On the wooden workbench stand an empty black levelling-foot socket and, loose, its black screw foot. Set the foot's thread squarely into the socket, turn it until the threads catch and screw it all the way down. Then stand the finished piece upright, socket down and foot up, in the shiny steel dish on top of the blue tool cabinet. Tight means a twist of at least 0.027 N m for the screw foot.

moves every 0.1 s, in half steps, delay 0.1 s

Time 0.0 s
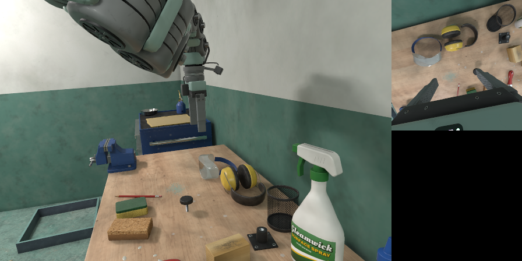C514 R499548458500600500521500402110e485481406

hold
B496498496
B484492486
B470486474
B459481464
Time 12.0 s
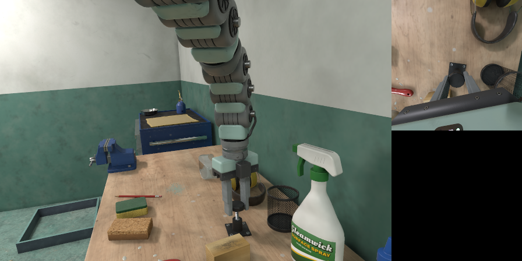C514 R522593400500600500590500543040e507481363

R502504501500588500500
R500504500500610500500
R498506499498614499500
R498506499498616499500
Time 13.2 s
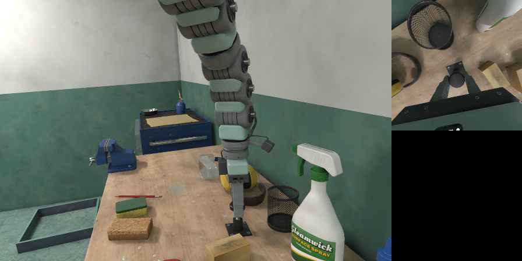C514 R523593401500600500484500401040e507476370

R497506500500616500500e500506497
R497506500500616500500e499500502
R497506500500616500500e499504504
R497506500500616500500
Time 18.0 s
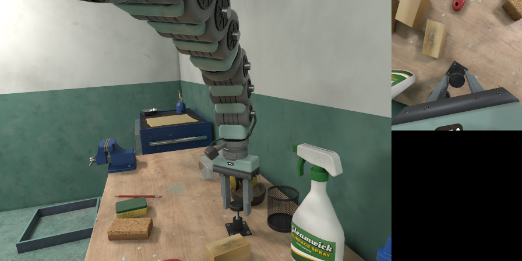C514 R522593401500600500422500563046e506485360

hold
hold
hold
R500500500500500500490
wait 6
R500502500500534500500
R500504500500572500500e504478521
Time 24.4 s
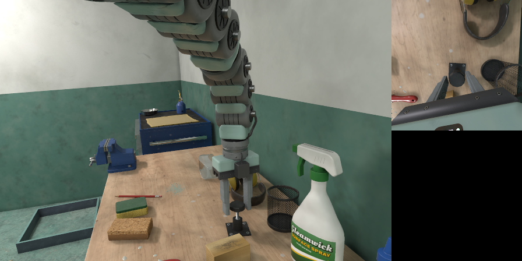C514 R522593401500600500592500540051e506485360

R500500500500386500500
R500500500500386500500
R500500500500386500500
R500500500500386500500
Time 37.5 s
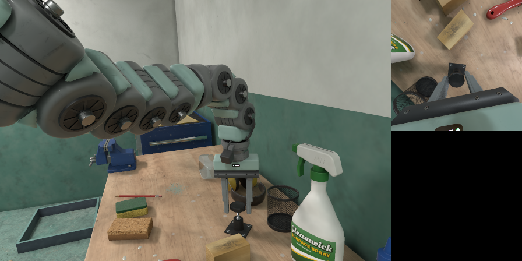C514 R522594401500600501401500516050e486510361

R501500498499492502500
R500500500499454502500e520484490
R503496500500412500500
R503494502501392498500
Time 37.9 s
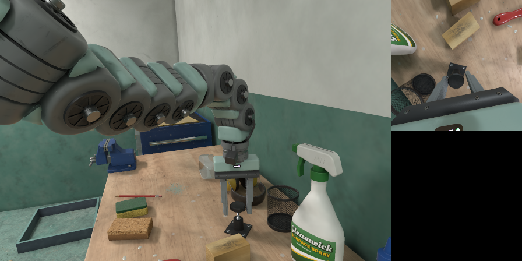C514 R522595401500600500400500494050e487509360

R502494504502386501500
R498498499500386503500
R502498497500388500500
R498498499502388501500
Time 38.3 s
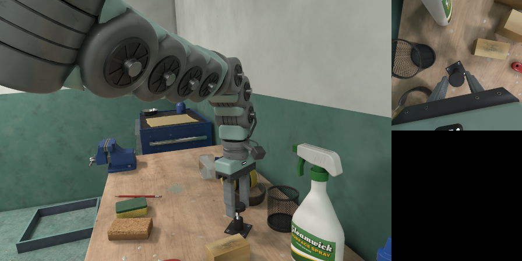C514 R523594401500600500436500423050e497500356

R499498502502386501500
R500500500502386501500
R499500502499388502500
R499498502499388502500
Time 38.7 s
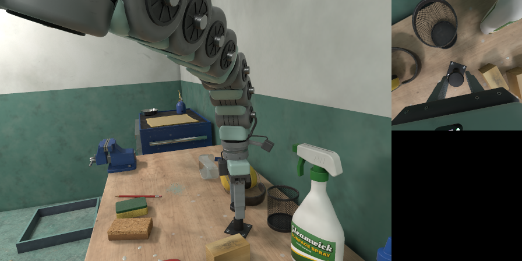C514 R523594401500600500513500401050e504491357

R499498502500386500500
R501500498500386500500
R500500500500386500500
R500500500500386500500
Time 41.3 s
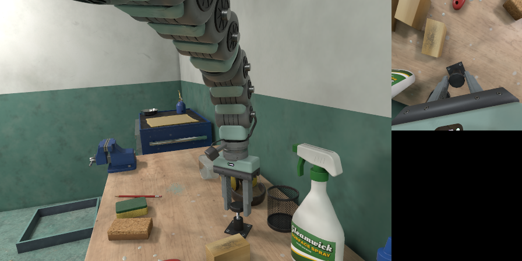C514 R522594401500600500422500563043e506486360

hold
hold
R500500500500536500500
R500502500500572500490
R500504500500598500500
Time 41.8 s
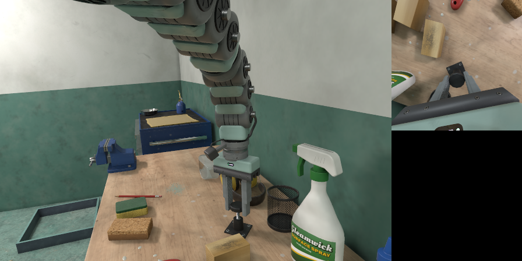C514 R522594401500600500428500570041e506486360

R500504500500608500500
R500506500500614500500e497508498
R501506498500616500500
R501506498500616500500
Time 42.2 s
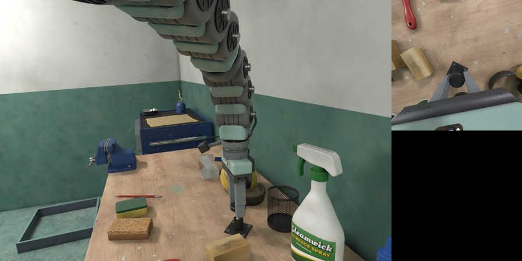C514 R522594401500600500495500600041e506486360

R500506497500616500500
R500506497500616500500
R500506497500616500500
R498506496500616500500
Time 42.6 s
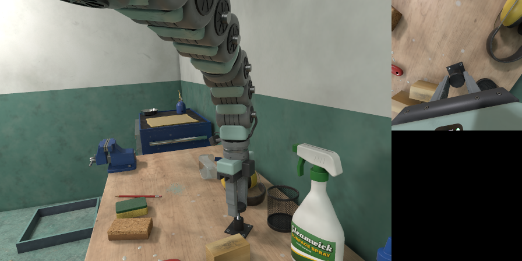C514 R523594401500600500571500571041e506487360

R497506498500616500500e498510496
R497506498500616500500
R496506499500616500500
R496506499500618500500e493516492
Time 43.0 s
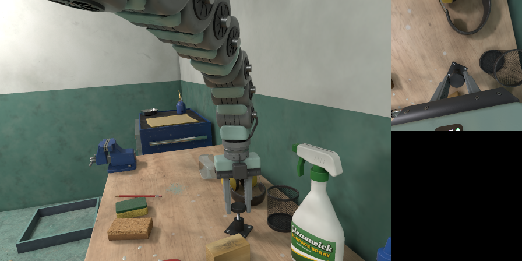C514 R523594401500600500600500495041e506488359

R496506499500616500500
R497506500500616500500
R500506500500616500500
R498506499500616500500
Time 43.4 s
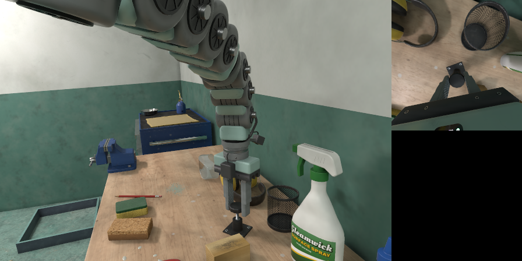C514 R523594401500600500563500422041e505490358

R498506499500616500500e477538490
R500506500500616500500
R499504502500618500500
R500504503500616500500
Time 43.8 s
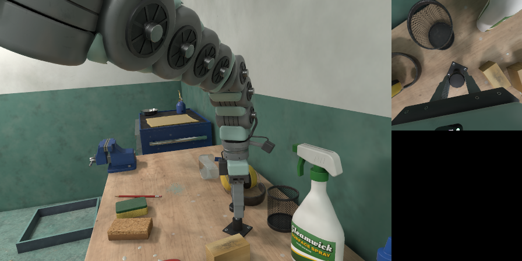C514 R523594401500600500484500401041e501497356

R497504500500616500500
R497506498498616499500
R499506494498616499500
R500506497498616499500
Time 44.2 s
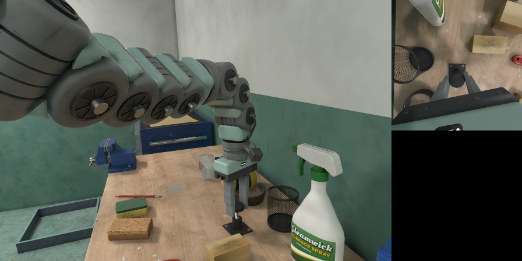C514 R522594401500600501416500446041e489507359

R501506498497608500510
R500506500498570499500
hold
R497504500500504500500
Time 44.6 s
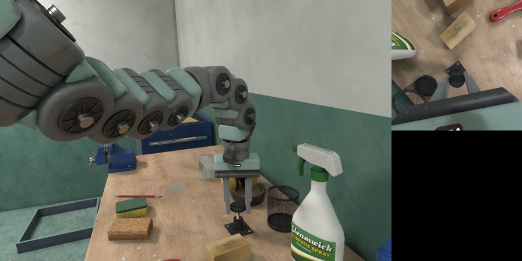C514 R523594401500600500401500514044e484512362

R502500501500492500500
R502498501500454500500
R502496501500412500500e515482494
R500496500500390500500
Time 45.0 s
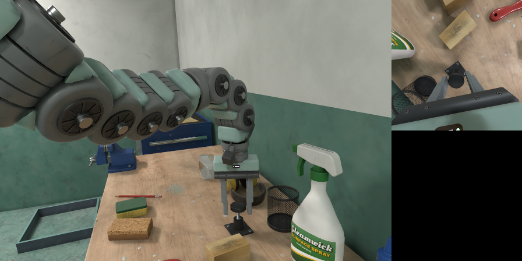C514 R523595401500600500400500503051e484512362

R500496500500386500500
R499496502500386500500
R505496504500386500500e553456475
R502498501500386500500
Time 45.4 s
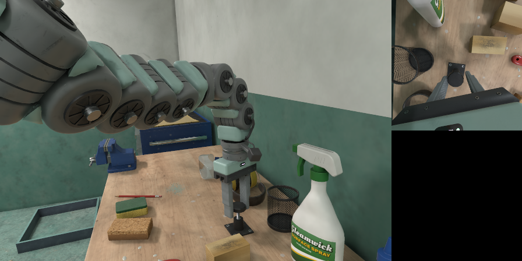C514 R522594401501600500429501430051e488507359

R501500496500388503500
R498500496500388503500
R502498501502388501500
R499498502502388501500
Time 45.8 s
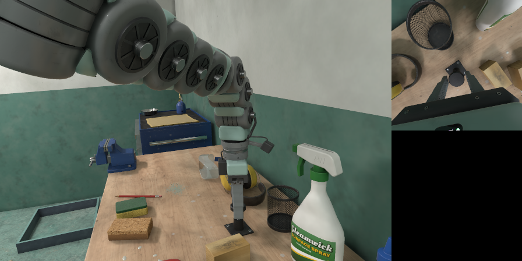C514 R523594401500600500503500400051e501496356

R500498500499386502500
R500500500499386502500
R502500501500386500500
R500500500502386501500
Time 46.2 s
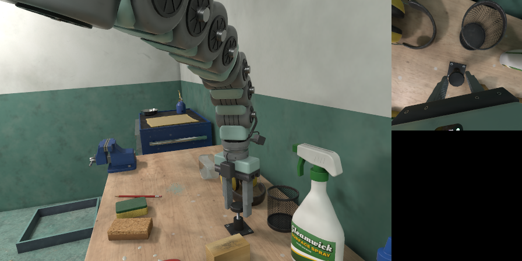C514 R523594401500600500575500434051e505490358

R500498500500386500500
R499500502500386500500
R498500503500386500500
R500500500500388500500
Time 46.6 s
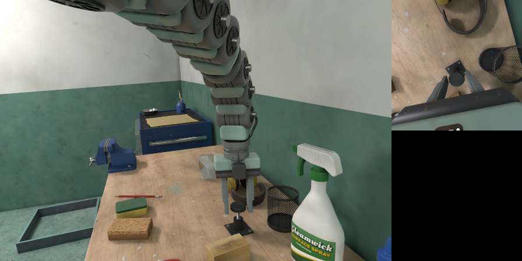C514 R523594401500600500599500510051e506487360

R501500498500388500500
R500500500500386500500
R500500500500386500500
R500500500500386500500
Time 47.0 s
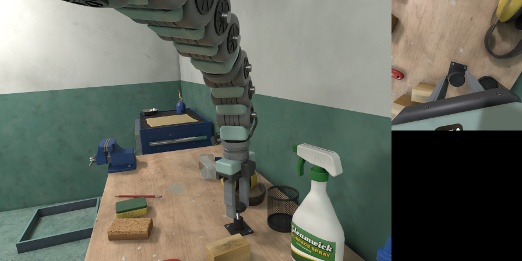C514 R523594401500600500561500580051e506487360

R501500498500386500500
R500500500500386500500
R500500500500386500500
R500500500500386500500
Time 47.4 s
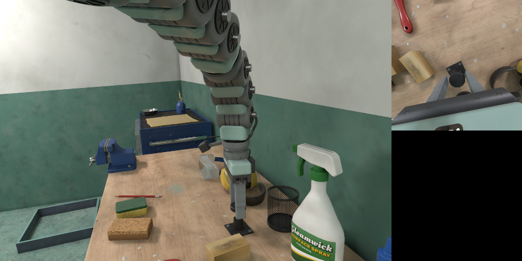C514 R523594401500600500483500599051e506486360

R500500500500394500500
R500500500500432500500
R500500500500474500500
hold
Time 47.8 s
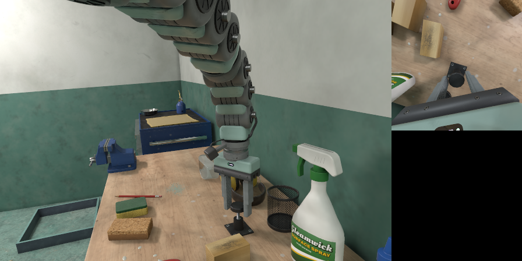C514 R523594401500600500424500565051e506486360

R500500500500500500482
hold
hold
hold
hold
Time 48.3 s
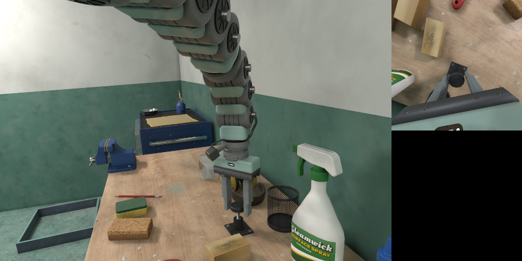C514 R523594401500600500422500563044e506486360

hold
hold
hold
R500502500500536500500
R500502500500572500500
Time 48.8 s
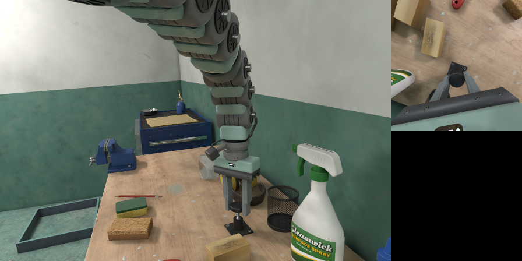C514 R523594401500600500424500565041e506486360

R500504500500596500500
R501506498500608500500
R501506498500616500500e501506498
R501506498500618500500
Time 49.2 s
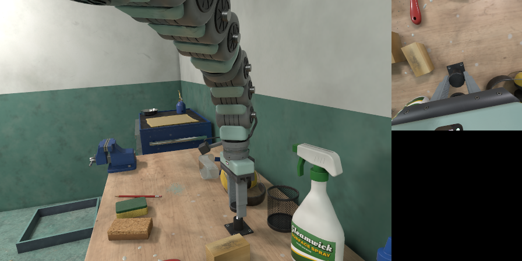C514 R523594401500600500484500599041e506486361

R501506498500616500500
R501506498498616499500e498510496
R500506497498618499500
R500506497500618500500
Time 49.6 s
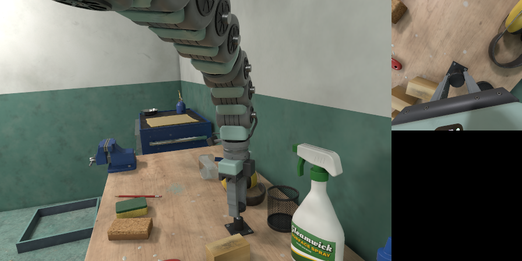C514 R523594401500600500563500578041e506487360

R501506498500616500500e497508498
R500506497500616500500
R498506499500616500500
R498506499500616500500e495516493
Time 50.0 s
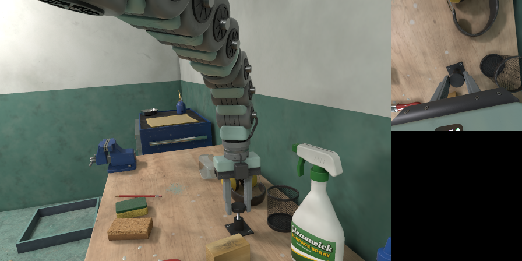C514 R523594401500600500600500505041e506488359

R498506499500616500500
R497506500500616500500
R497506500500616500500e486526489
R497506500500616500500
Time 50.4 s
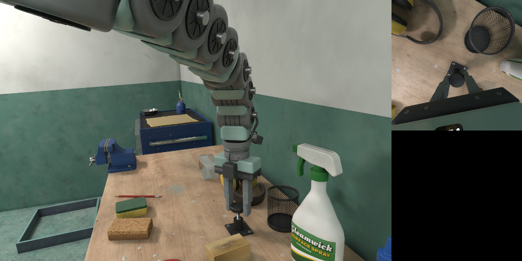C514 R523594401500600500570500429041e505491358

R497506500500616500500e472542491
R500506500500616500500
R499504502500616500500
R500504500500616500500
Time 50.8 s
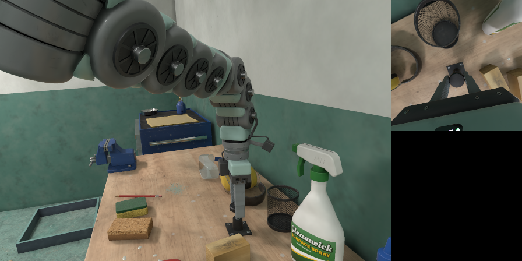C514 R523594401499600500495500400041e500499356

R498506499498616499500
R500506497498616499500
R498506499498616499500
R500506500498616499500
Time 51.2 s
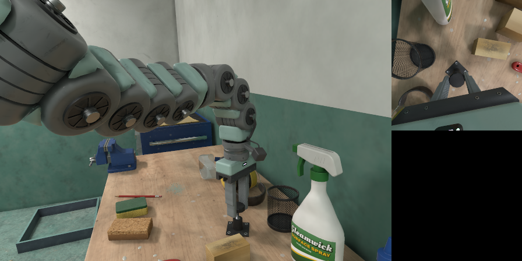C514 R523594401500600501422500437041e487509360

R500506500498616499500
R500506500498608499510
R500506500500570500500
hold
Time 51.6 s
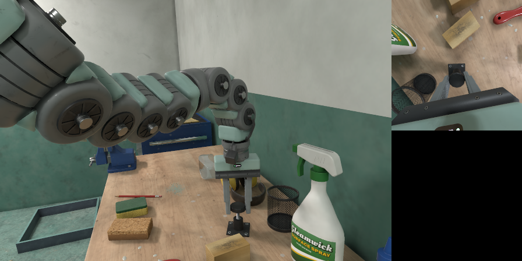C514 R523594401500600500401500511041e484513362

hold
hold
hold
R500498503500492500500
